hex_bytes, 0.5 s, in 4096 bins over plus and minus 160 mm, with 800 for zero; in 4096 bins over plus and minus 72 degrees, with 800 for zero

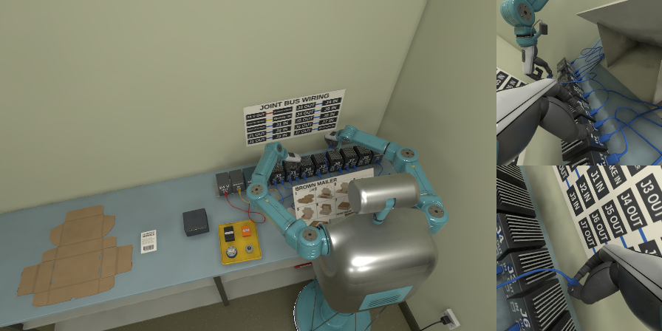R 402 1301 1184, 19 97 15, -61 0 79, 3, tips 16 35 123, 16 60 125, 6 45 63. L 175 1312 1031, 2 100 2, -95 3 -32, 15, tips 15 -26 124, 15 -68 126, 6 -44 74. Base. Camera 1492, -4 78 63, 100 5 0

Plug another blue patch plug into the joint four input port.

800800800800800800FFF800800800800800800800800800800800800800800800D888008008008008008008008008007F468C8A7
